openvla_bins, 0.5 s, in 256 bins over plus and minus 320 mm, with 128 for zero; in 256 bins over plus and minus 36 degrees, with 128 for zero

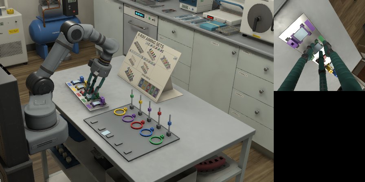R -257 17 1897, -42 82 38, -76 -9 -64, 36. Base. Camera 951, 2 -88 -47

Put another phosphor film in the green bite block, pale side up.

130 129 128 120 130 115 68 128 128 128
